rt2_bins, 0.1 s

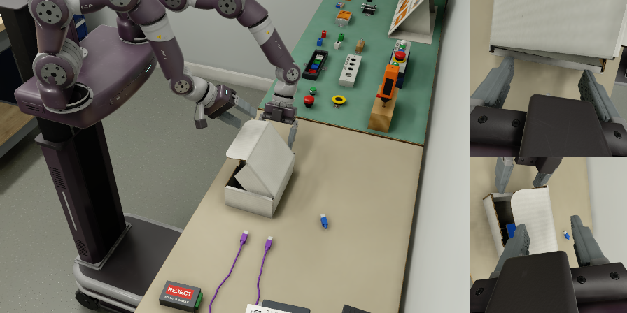R 480 20 232, 66 39 -65, 70 0 71, 58. L 547 116 82, 0 -45 -89, -100 0 0, 89. Base. Camera 855 -1011 1059, -27 70 -66, 93 36 0

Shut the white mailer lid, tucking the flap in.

0 132 128 122 128 128 128 98 128 128 128 128 128 128 12 128 128 128
